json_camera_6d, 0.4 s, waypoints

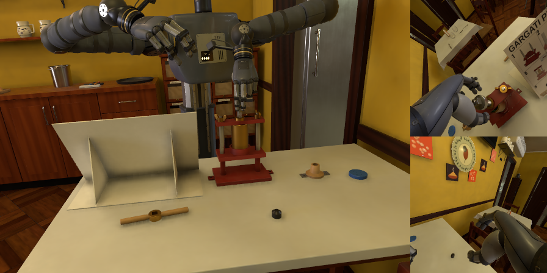R -52 -198 677, 63 73 26, 46 -8 -88, 59, tips 15 10 124, 24 84 125, 6 84 125, -10 40 66, -22 39 60. L 112 -110 901, 7 88 47, 6 -48 88, 53, tips 15 -13 125, 24 -81 125, 6 -81 126, -10 -41 64, -22 -40 58. Camera 465, -6 -94 -33
{"right": {"position": [-0.052, -0.198, 0.677], "rotation": [0.623, -0.678, 0.391, 0.464, -0.083, -0.882], "gripper": 0.059, "thumb": [0.015, 0.010, 0.124], "index": [0.024, 0.084, 0.125], "middle": [0.006, 0.084, 0.125], "ring": [-0.010, 0.040, 0.066], "little": [-0.022, 0.039, 0.060]}, "left": {"position": [0.112, -0.110, 0.901], "rotation": [-0.996, 0.032, 0.081, 0.057, -0.475, 0.878], "gripper": 0.053, "thumb": [0.015, -0.013, 0.125], "index": [0.024, -0.081, 0.125], "middle": [0.006, -0.081, 0.126], "ring": [-0.010, -0.041, 0.064], "little": [-0.022, -0.040, 0.058]}}

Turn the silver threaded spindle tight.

{"right": {"position": [-0.053, -0.198, 0.677], "rotation": [0.625, -0.677, 0.389, 0.465, -0.076, -0.882], "gripper": 0.060, "thumb": [0.015, 0.010, 0.124], "index": [0.024, 0.084, 0.125], "middle": [0.006, 0.084, 0.125], "ring": [-0.010, 0.041, 0.066], "little": [-0.021, 0.039, 0.059]}, "left": {"position": [0.120, -0.101, 0.885], "rotation": [-0.996, 0.036, 0.083, 0.050, -0.544, 0.837], "gripper": 0.054, "thumb": [0.015, -0.012, 0.125], "index": [0.024, -0.081, 0.125], "middle": [0.006, -0.082, 0.126], "ring": [-0.010, -0.040, 0.065], "little": [-0.021, -0.039, 0.060]}}
